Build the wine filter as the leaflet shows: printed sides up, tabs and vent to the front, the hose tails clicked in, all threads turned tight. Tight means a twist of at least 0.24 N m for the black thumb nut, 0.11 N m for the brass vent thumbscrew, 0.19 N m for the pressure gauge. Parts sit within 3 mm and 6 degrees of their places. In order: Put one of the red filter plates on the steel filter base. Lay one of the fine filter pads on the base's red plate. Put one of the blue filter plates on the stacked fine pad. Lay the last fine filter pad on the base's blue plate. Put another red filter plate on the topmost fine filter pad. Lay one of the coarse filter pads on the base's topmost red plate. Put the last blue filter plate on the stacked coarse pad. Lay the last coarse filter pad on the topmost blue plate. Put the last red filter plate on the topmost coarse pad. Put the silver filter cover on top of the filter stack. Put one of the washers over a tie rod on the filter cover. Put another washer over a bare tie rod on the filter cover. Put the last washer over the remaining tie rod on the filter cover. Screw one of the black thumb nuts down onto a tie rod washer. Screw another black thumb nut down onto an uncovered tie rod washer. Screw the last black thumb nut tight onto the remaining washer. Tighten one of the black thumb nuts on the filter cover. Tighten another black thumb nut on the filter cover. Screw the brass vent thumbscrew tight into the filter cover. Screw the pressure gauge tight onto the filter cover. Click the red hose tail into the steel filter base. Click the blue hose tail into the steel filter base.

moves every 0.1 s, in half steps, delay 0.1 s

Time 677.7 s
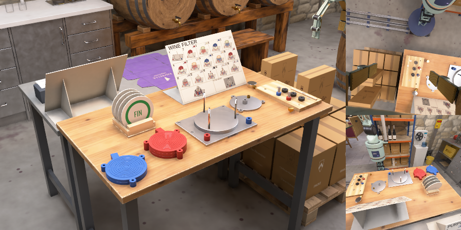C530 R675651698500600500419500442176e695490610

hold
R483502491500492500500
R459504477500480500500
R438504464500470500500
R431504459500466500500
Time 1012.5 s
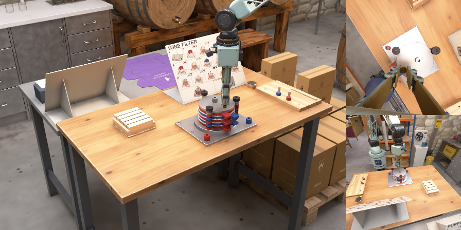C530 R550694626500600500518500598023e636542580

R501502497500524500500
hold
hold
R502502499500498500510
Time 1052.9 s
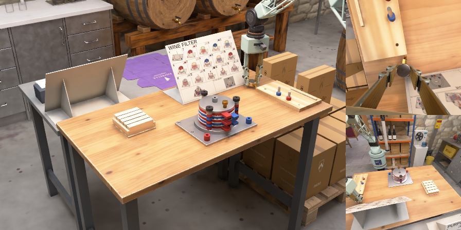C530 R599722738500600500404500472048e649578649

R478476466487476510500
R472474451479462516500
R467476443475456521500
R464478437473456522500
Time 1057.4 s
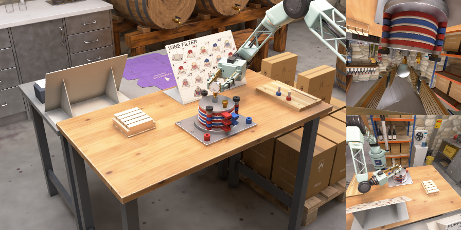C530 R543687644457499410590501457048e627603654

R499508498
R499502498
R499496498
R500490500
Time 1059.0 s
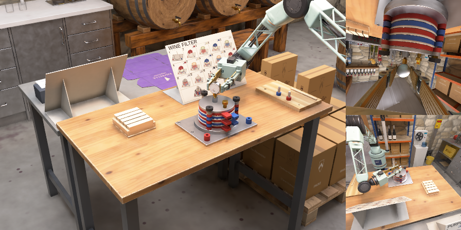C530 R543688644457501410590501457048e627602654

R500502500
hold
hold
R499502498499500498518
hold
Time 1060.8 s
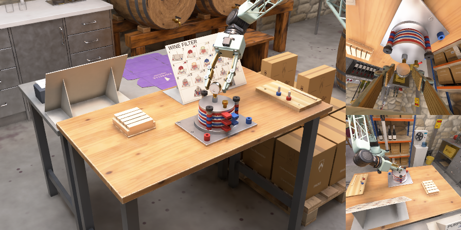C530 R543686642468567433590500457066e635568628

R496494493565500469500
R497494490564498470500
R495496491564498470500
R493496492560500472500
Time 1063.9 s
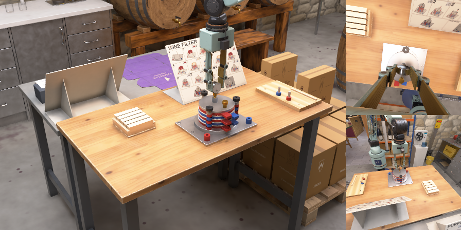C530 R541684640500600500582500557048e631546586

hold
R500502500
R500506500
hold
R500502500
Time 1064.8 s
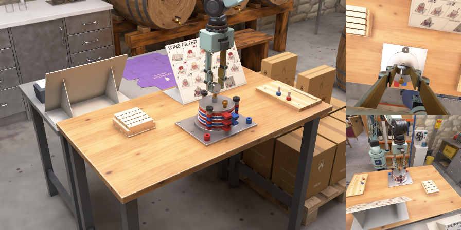C530 R541685640500600500582500557048e631546586

R502504499500568500500
R500504500500578500500
R500504500500578500500
R501504497500578500500
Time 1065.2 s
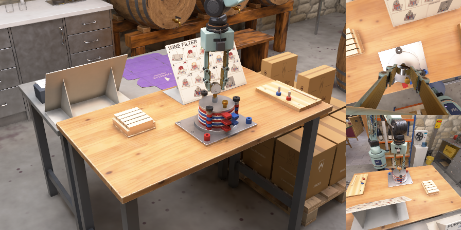C530 R541685640500600500599500513048e631546586

R501504497500578500500
R499504498500578500500
R499504498498580501500
R499504498498580501500
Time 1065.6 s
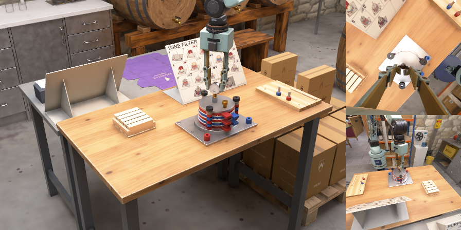C530 R541685640500600501585500447048e631546586

R499504498498578501500
R499504498500578500500
R499504498500578500500
R499504498498578501500
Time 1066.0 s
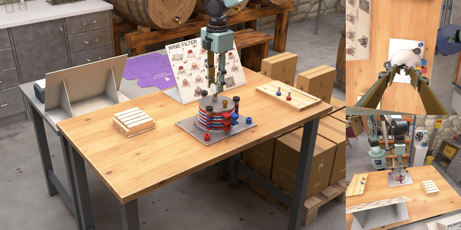C530 R541685640500600501546501411048e631546586

R499504498498578501500
R499504498498578501500
R499502498498580501500
R499502498498580501500
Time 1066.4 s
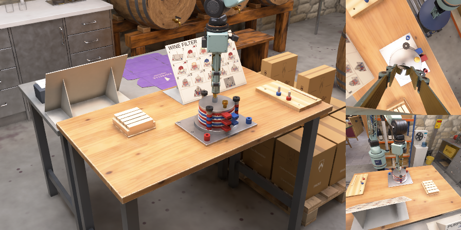C530 R541685640500600500488500401048e631546586

R499502498498578501500
R499502498498578501500
R499502498498580501500
R499502498498578501500
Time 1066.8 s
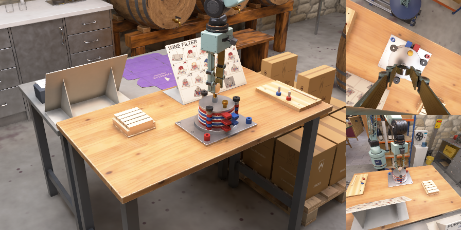C530 R541685640500600500433501426048e631546586

R499502498498578501500
R500502500498578501500
R500502500498580501500
R499502498500578500500
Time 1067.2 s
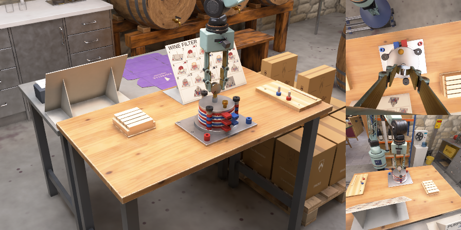C530 R541685640500600500403500477048e631546586

R499502498500578500500
R500502500500578500500
R500502500500576500500
R500502500500576500500
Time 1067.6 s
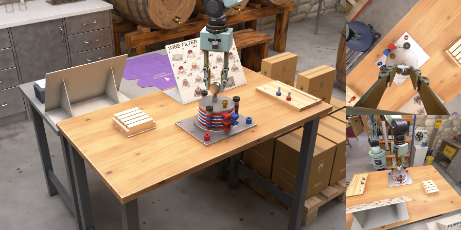C530 R541685640500600500407500537048e631546586

R500502500500578500500
R500502500500578500500
R500502500500576500500
R500502500500578500500
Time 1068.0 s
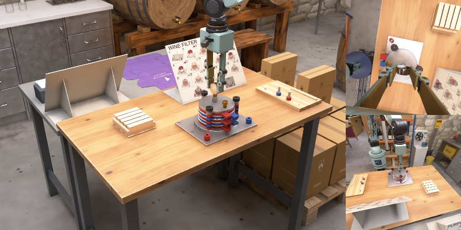C530 R541685640500600500445500583048e631546586

R502502499500578500500
R501502497500576500500
R501502497500576500500
R502502499500570500500
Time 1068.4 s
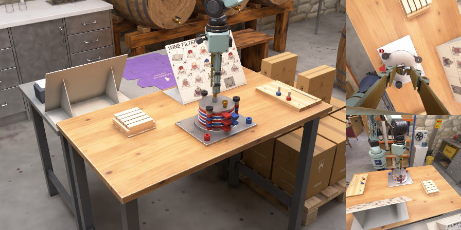C530 R541685640500600500502500600048e631546586

R502502499500556500500
R502502499500534500500
R501502497500514500500
hold
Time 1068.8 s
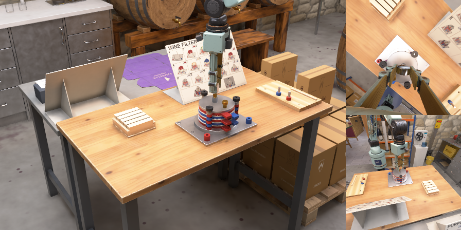C530 R541685640500600500537500593048e631546586

hold
R502502499500498500516
hold
hold
hold
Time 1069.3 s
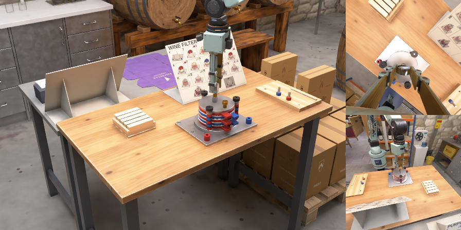C530 R541685640500600500538500593053e632546586

hold
hold
R498498501500492500500
R500498500500462500500
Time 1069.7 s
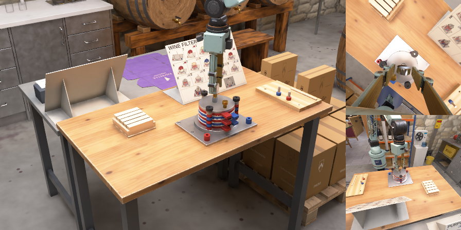C530 R541685640500600500536500593064e631546586

R500500500500434500500
R500500500500424500500
R500500500500422500500
R500500500500422500500
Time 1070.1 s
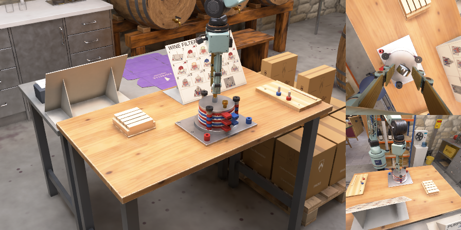C530 R541685640500600500488500599064e631546586

R500500500500422500500
R500502500500422500500
R500500500500422500500
R500500500500424500500
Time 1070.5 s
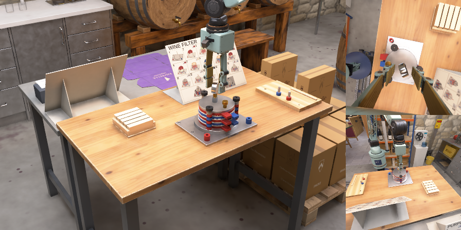C530 R541685640500600500433500574064e631546586

R500500500500424500500
R500500500500422500500
R500500500502422499500
R500500500502422499500
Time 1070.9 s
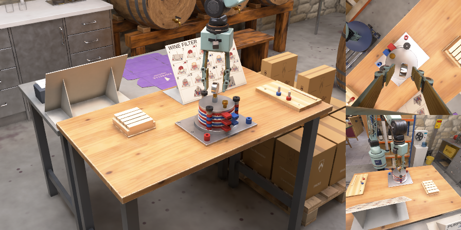C530 R541685640500600500403500523064e631546586

R499500498500422500500
R500500500500424500500
R500500500500422500500
R500500500500422500500
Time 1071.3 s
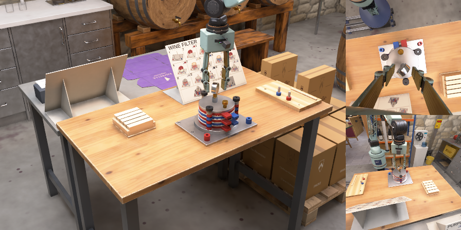C530 R541685640500600500407500462064e631546586

R500500500500424500500
R500500500500424500500
R500500500500422500500
R500500500500422500500
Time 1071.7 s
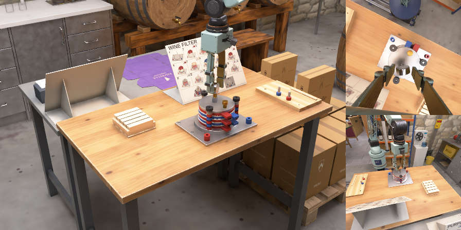C530 R541685640500600500445500416064e631546586

R500500500500422500500
R500500500500422500500
R500500500500424500500
R500500500502424499500
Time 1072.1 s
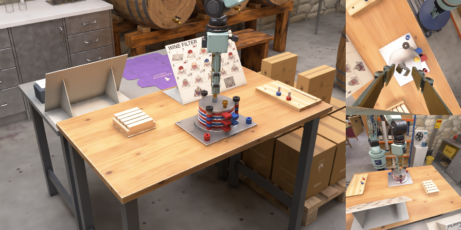C530 R541685640500600500511500401064e631546586

R500500500502422499500
R500500500500422500500
R501500502500422500500
R500500500500422500500
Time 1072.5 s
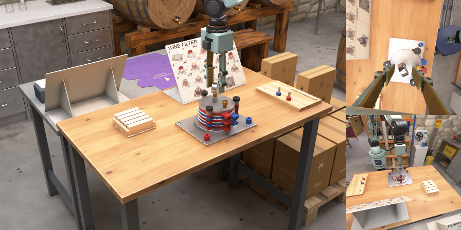C530 R541685640500600500560500420064e631546586

R500500500500428500500
R500500500500442500500
R500500500500460500500
R500500500500482500500
